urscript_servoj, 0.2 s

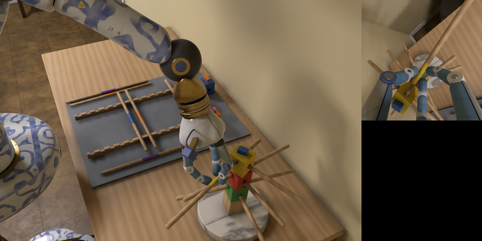R joints 19 27 -12 95 -15 41 -133, 517 -320 230, 15 -37 -92, -36 84 -40, 17, tips 0 -16 148, 14 9 147, -13 9 147. Torso joints 574. Base. Camera 272 -706 807, 29 67 -68, 92 -40 0
servoj([0.3371, 0.4691, -0.2091, 1.6633, -0.2531, 0.7100, -2.3154])
rq_move(224)
set_thumb([0.000, -0.016, 0.148])
set_index([0.014, 0.009, 0.147])
set_middle([-0.013, 0.009, 0.147])
set_torso([0.574])
set_base([0.000, 0.000, 0.0000])

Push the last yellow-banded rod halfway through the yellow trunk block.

servoj([0.3837, 0.4192, -0.2114, 1.7502, -0.2538, 0.6556, -2.3585])
rq_move(214)
set_thumb([0.000, -0.020, 0.148])
set_index([0.017, 0.011, 0.147])
set_middle([-0.016, 0.011, 0.147])
set_base([0.000, 0.000, -0.0004])
